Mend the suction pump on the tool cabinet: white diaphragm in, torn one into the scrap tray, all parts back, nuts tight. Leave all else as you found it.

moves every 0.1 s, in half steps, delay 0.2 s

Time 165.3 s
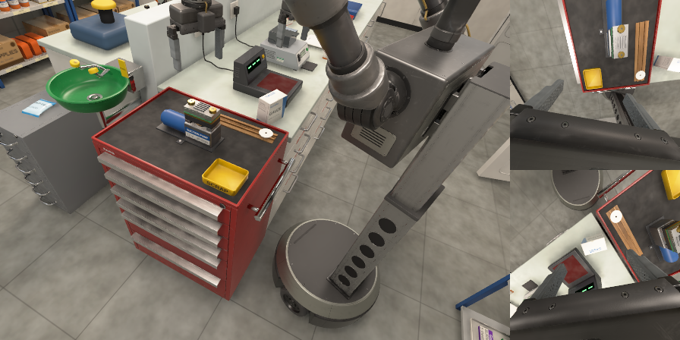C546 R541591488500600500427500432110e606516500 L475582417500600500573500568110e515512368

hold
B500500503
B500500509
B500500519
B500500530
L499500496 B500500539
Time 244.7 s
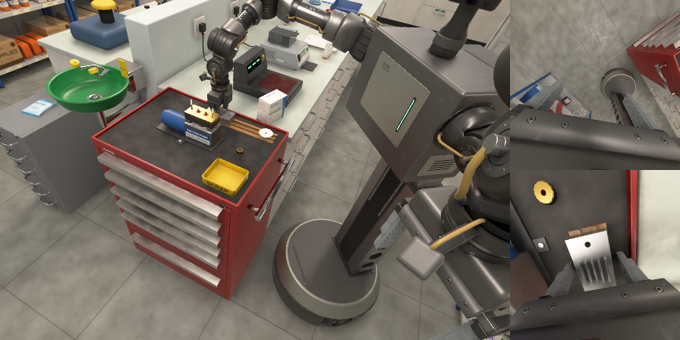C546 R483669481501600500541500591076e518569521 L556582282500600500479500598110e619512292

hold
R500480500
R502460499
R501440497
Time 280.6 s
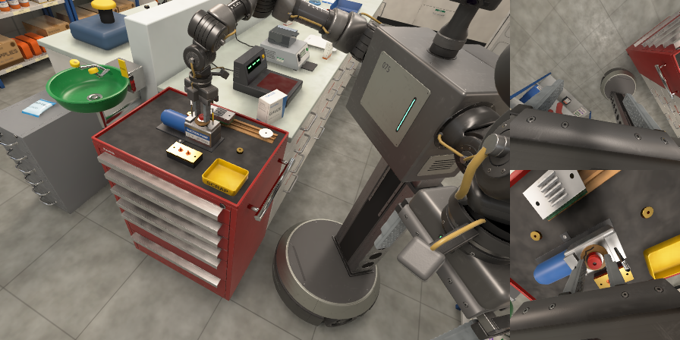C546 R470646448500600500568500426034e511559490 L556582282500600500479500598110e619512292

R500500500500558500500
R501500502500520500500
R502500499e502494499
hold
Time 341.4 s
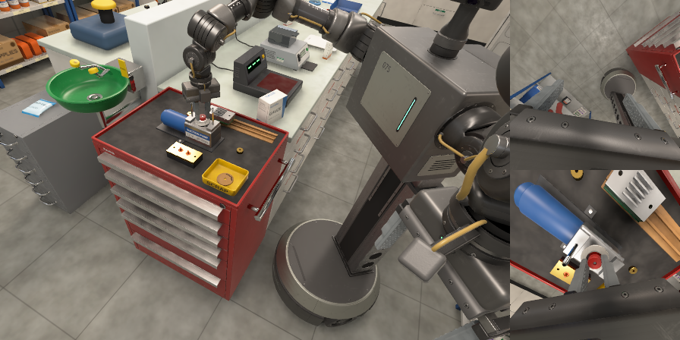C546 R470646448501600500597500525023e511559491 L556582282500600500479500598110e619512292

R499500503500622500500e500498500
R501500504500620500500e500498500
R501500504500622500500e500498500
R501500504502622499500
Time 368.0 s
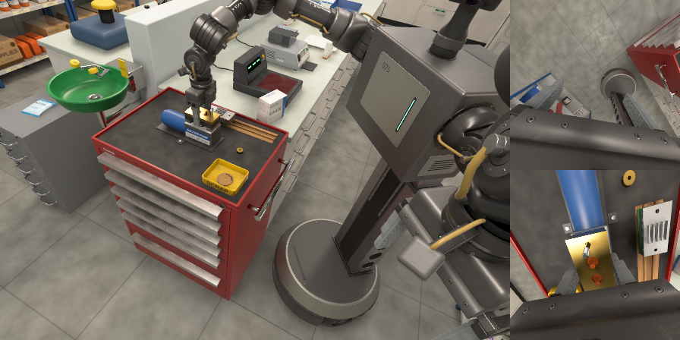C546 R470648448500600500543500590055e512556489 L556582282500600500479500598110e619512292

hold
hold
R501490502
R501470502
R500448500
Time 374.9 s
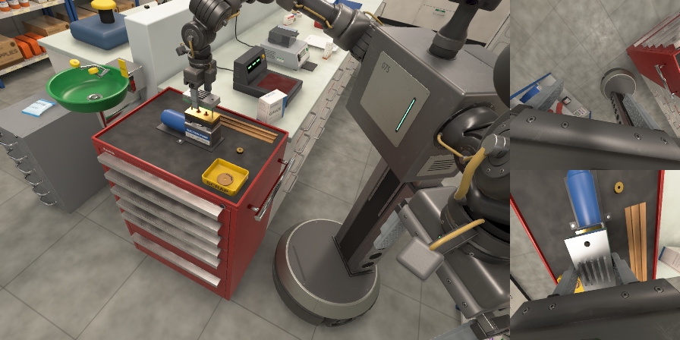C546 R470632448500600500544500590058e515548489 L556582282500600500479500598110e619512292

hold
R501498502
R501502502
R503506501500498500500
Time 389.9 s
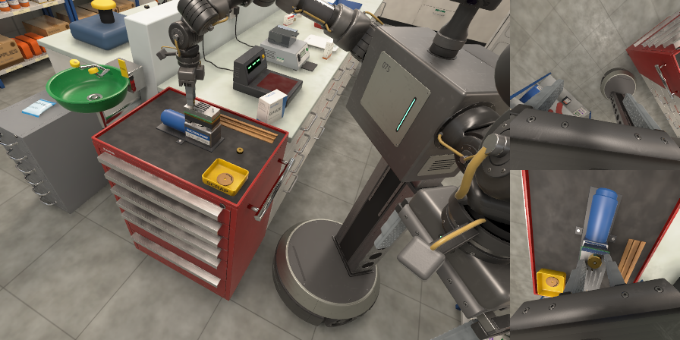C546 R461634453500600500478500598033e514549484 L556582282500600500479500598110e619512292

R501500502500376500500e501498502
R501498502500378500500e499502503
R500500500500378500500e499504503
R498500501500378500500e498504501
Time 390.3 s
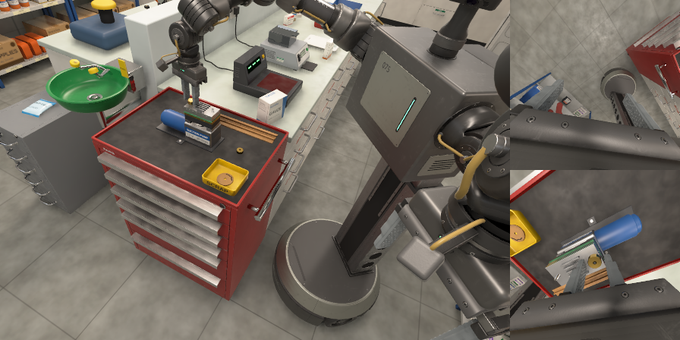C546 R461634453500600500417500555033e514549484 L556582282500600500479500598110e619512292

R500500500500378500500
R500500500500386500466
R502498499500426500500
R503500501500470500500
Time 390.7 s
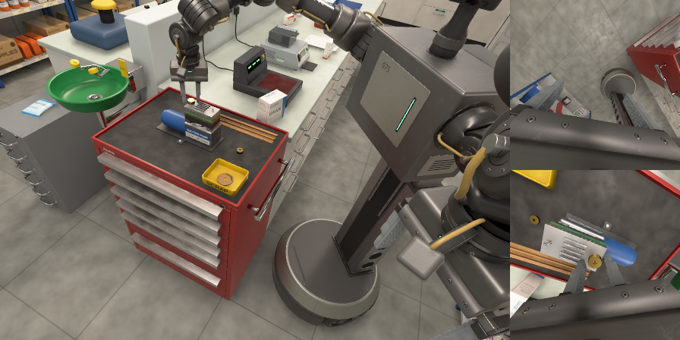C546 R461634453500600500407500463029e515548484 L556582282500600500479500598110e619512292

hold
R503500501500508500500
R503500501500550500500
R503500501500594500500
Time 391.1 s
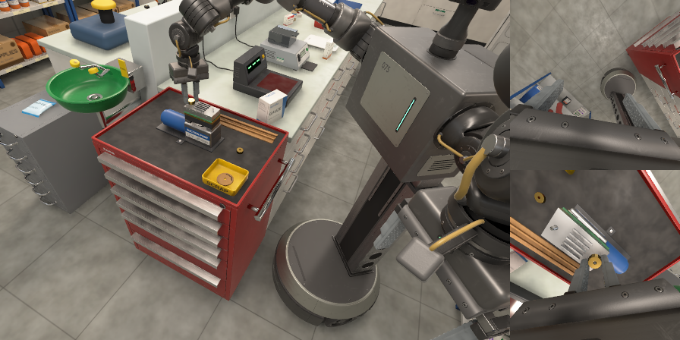C546 R461634453500600500413500451023e515547484 L556582282500600500479500598110e619512292

R503500501500620500500
R500500500500622500500
R500500500500624500500
R500498500498622501500e496510505
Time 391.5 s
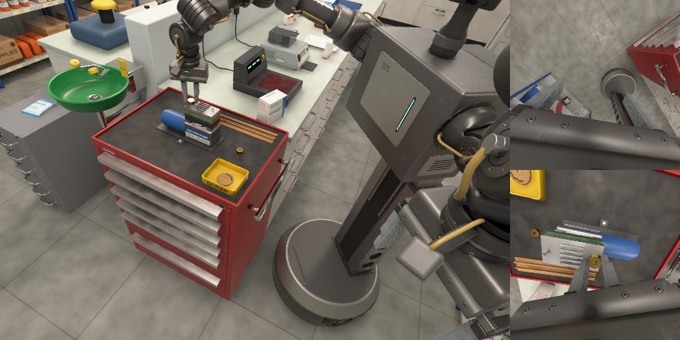C546 R461634453500600500403500525023e513551485 L556582282500600500479500598110e619512292

R500498500498622501500e501498504
R500498500500622500500e503496501
R501498502500620500500e500498500
R501498502500622500500e501498502
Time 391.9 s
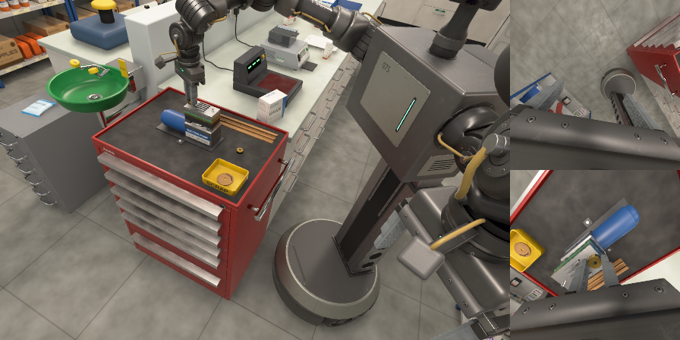C546 R461634453500600500457500590023e513553485 L556582282500600500479500598110e619512292

R501498502500622500500e500500500
R499498503500622500500e500500500
R499498503500622500500e500500500
R499498503500622500500e501500502
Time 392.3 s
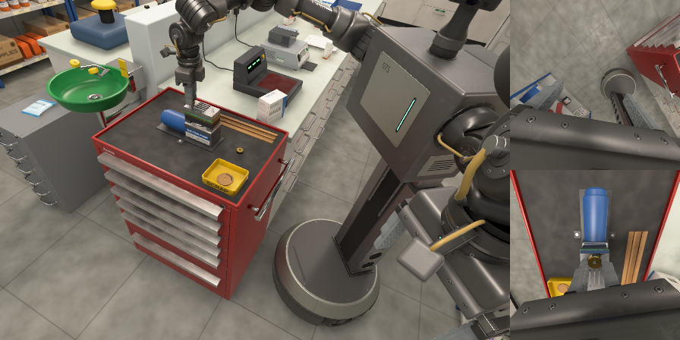C546 R461634453500600500532500595023e513553485 L556582282500600500479500598110e619512292

R499498503500622500500e501500502
R499498503500622500500e503494501
R499498503500622500500e501496502
R499498503500620500500e501498502
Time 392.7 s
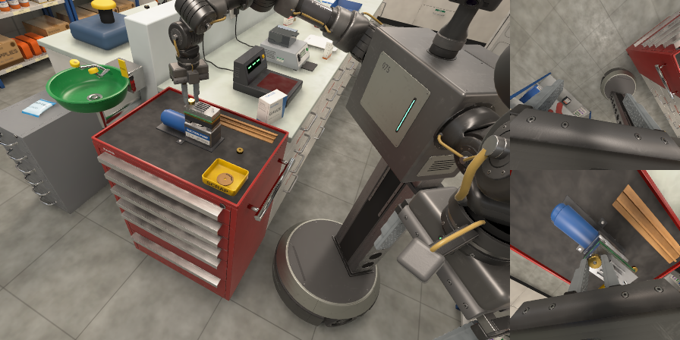C546 R461634453500600500593500536023e513553485 L556582282500600500479500598110e619512292

R501498502500624500500e501498502
R502498503500622500500e500498500
R502498503500624500500e497502499
R502498503502622499500e499504498
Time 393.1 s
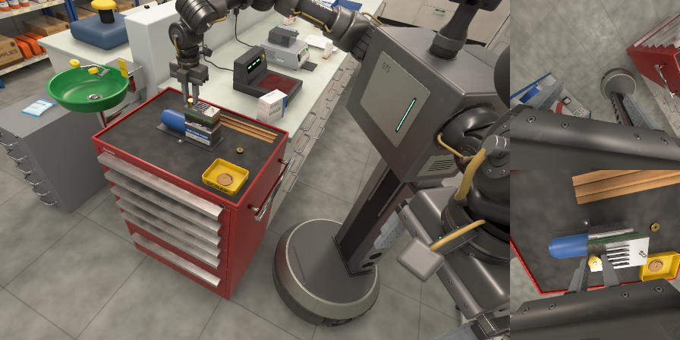C546 R461634453500600499582500443023e513552486 L556582282500600500479500598110e619512292

R502498503502622499500e501500497
R502498503500614500500
R502498503500572500500
R502498503500530500500
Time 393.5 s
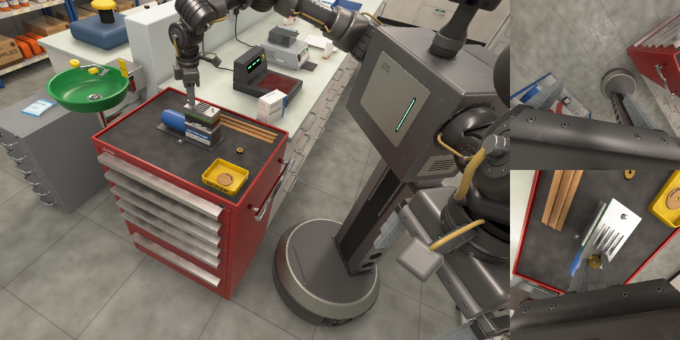C546 R461634453500600500512500401023e513553486 L556582282500600500479500598110e619512292

hold
hold
R501498502500500500511
hold
hold
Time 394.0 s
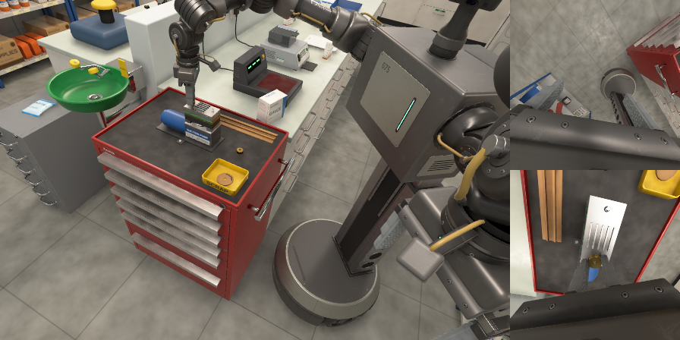C546 R461634453500600500498500400023e512554486 L556582282500600500479500598110e619512292

R503498501
R502500499500492500500e502490496
R500500500500450500500
R500500500500406500500
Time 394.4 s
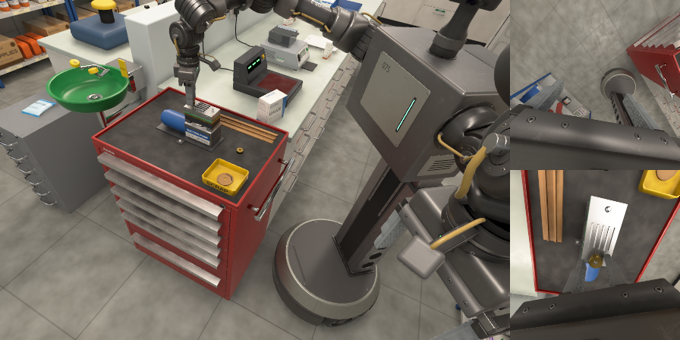C546 R461634453500600500498500400034e513553486 L556582282500600500479500598110e619512292

R500500500500382500500
R500498500500378500500
R501500502500378500500e504488495
R501500502500378500500e502492496
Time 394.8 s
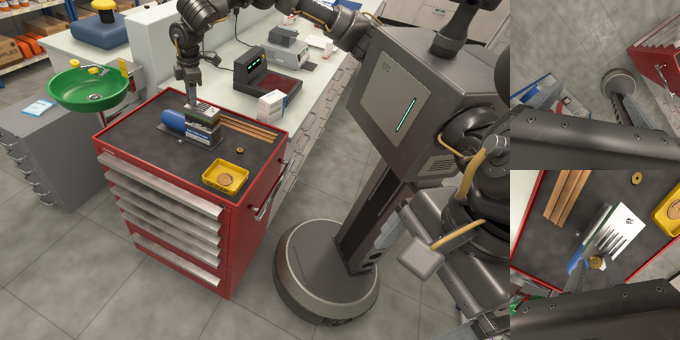C546 R461634453500600500560500420034e514550485 L556582282500600500479500598110e619512292

R500500500501380502500e500500500
R500498500501378502500e498502501
R500500500500378500500
R501500502500378500500e500500500
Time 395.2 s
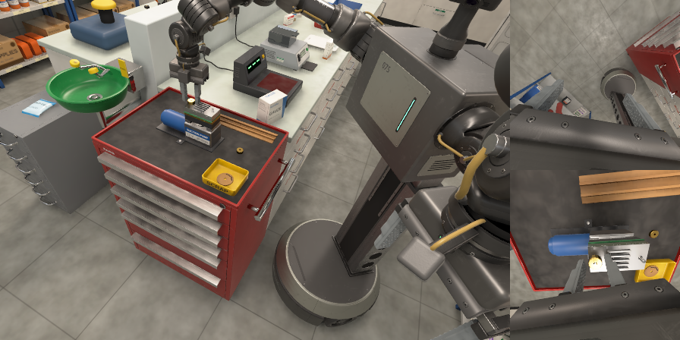C546 R461634453500600500600500494034e514549485 L556582282500600500479500598110e619512292

R500500500500378500500e500502500
R500500500500380500500e498504501
R500500500501378502500e499502503
R501500502500376500500
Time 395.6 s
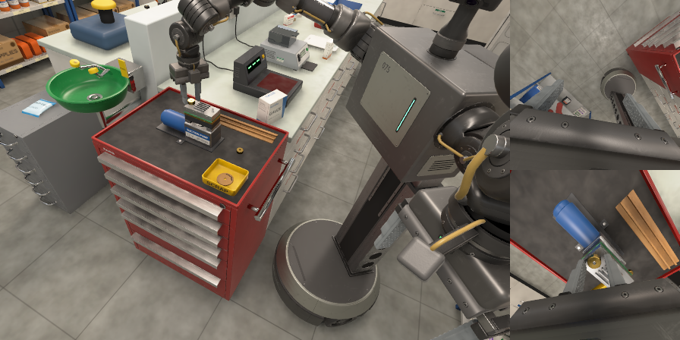C546 R461634453500600500576500565034e514549485 L556582282500600500479500598110e619512292

R500500500500378500500e502498499
R500498500500378500500e500502500
R500500500500380500500e498504501
R500500500500378500500e498502501
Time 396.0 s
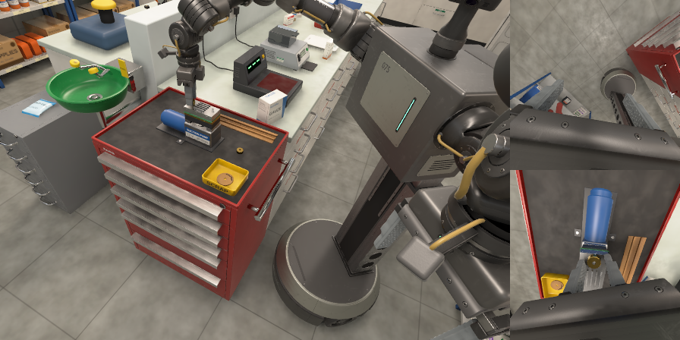C546 R461634453500600500489500599034e514549484 L556582282500600500479500598110e619512292

R500500500500378500500e500500500
R501500502500378500500e501498502
R500498500500380500500e502498499
R500498500500378500500e501500502
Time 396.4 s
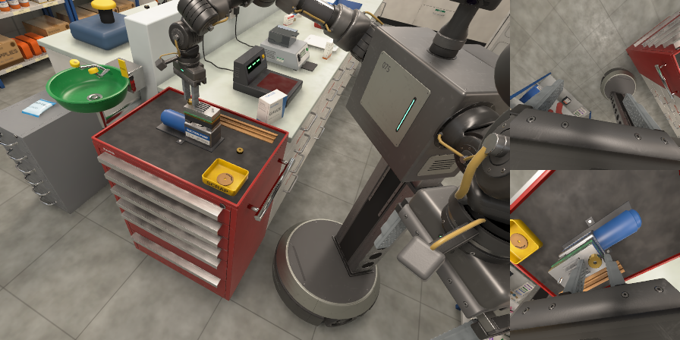C546 R461634453500600500417500555034e514549484 L556582282500600500479500598110e619512292

R500500500500378500500
R500500500500386500466
R500500500500426500500
R500500500500470500500
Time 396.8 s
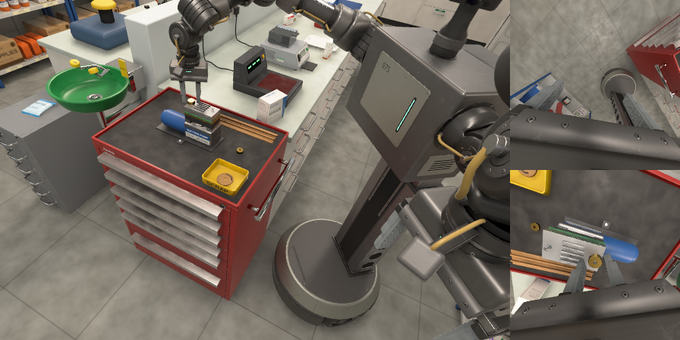C546 R461634453500600500404500472034e515547484 L556582282500600500479500598110e619512292

hold
R503500501500508500500
R503500501500550500500
R503500501500594500500
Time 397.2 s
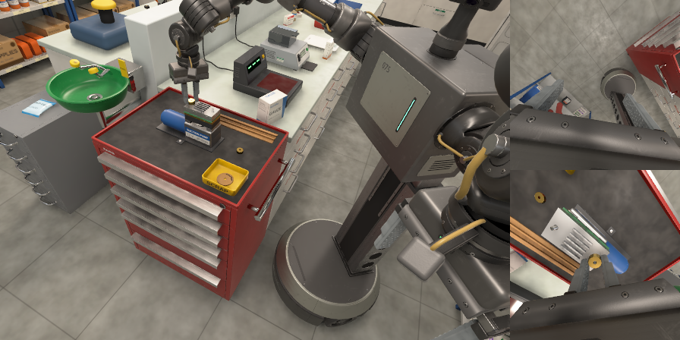C546 R461634453500600500413500451023e515547483 L556582282500600500479500598110e619512292

R503500501500618500500
R500500500500622500500
R500500500498622501500
R500500500498622501500e496514508
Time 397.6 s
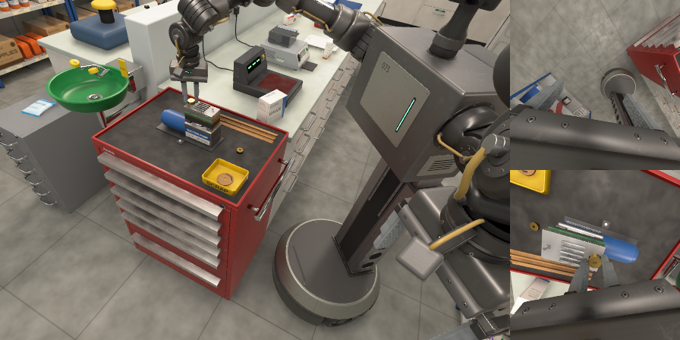C546 R461634453500600501401500515023e513551485 L556582282500600500479500598110e619512292

R500500500500622500500e500502500
R500498500500622500500e502496499
R500498500500622500500e502498503
R500498500500622500500e501500502
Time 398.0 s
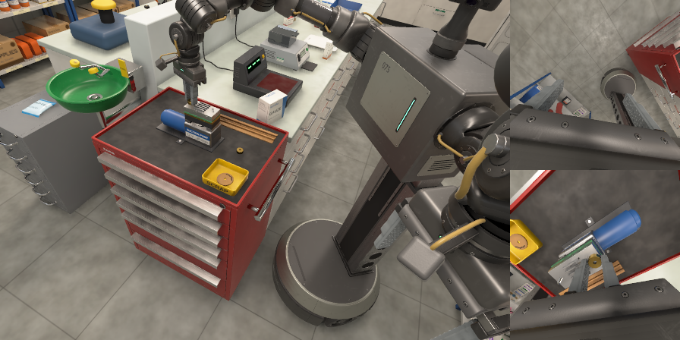C546 R461634453500600500447500585023e513553485 L556582282500600500479500598110e619512292

R499498503500622500500e500500500
R499498503500624500500e501498502
R499498503500620500500e501498502
R499498503500620500500e501500502
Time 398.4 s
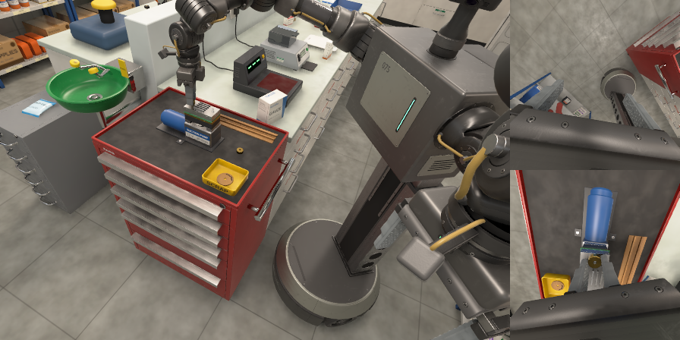C546 R461634453500600500532500595023e513553485 L556582282500600500479500598110e619512292

R499498503500620500500e501500502
R499498503500624500500e501500502
R499498503500622500500e500500500
R499498503500622500500e500500500
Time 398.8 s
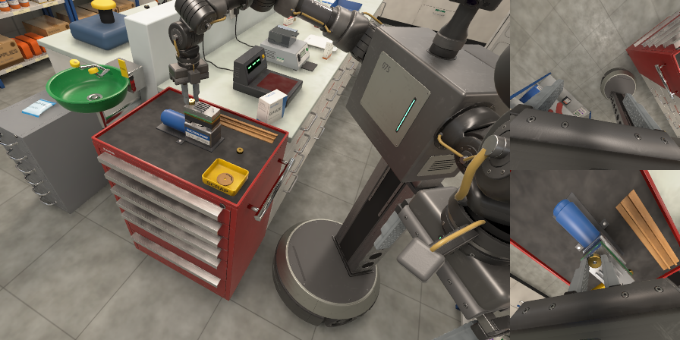C546 R461634453500600500588500547023e513553485 L556582282500600500479500598110e619512292

R502498503500622500500e500496500
R502498503500622500500e501494502
R502498503500622500500e499500503
R502498503500622500500e500500500
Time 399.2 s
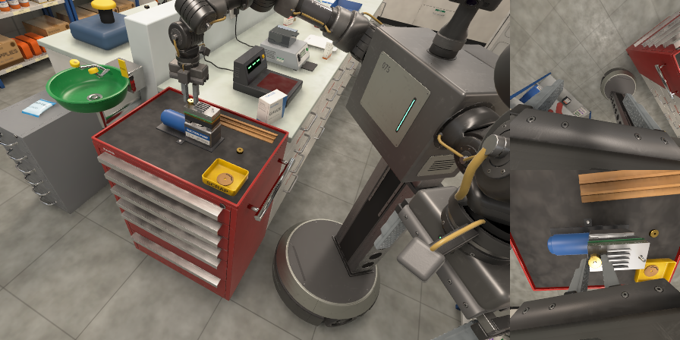C546 R461634453500600500593500462023e513553485 L556582282500600500479500598110e619512292

R502498503500624500500e501498502
R502498503500614500511
R502498503500574500500
hold
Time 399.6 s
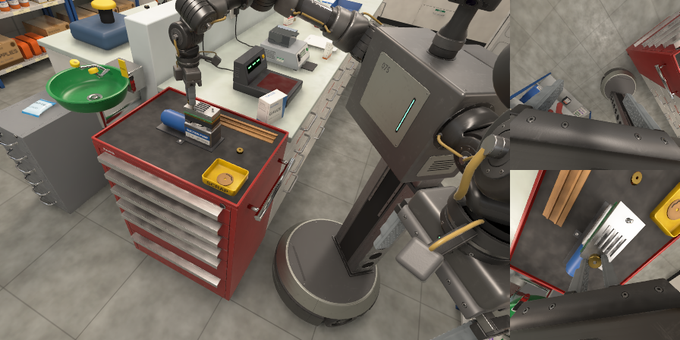C546 R461634453500600500531500405023e513553486 L556582282500600500479500598110e619512292

R503498501500506500500
R502500499500492500500
R499500498502450499500e506484491
R500500500502406499500
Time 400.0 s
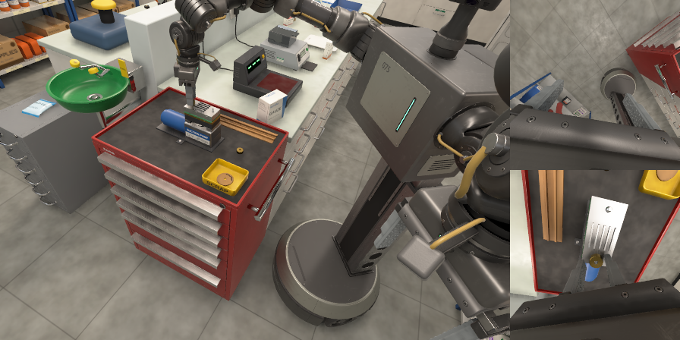C546 R461634453499600500498500400034e512554486 L556582282500600500479500598110e619512292

R500498500500382500500
R502500499500380500500
R500500500500378500500e503492498
R500500500500380500500e500500500
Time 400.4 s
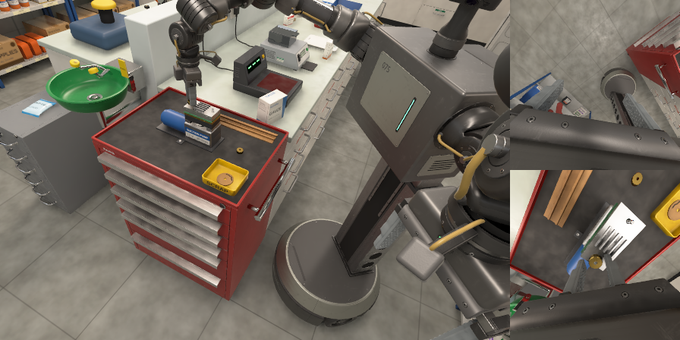C546 R461634453500600500560500420034e514549485 L556582282500600500479500598110e619512292

R498500501500380500500
R500500500500378500500e500500500
R500498500500378500500e499504503
R501500502500380500500e499502503
